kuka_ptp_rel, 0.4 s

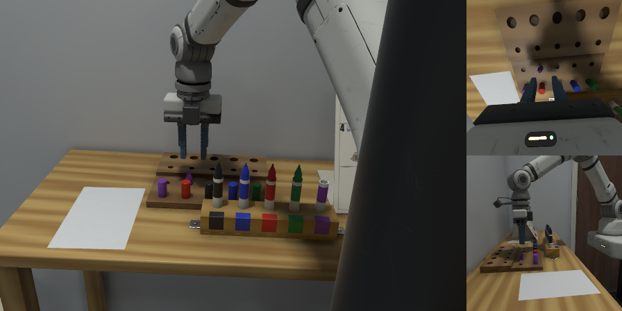R joints -24 40 84 0 57 28, 616 252 92, -1 -1 -100, -6 -100 1, 31. Torso joints 417. Base. Camera -177 219 463, 90 -6 -43, -4 -100 4

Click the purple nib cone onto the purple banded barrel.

PTP_REL {A1 -0.52, A2 2.66, A3 -1.70, A4 0.00, A5 -0.93, A6 0.52}
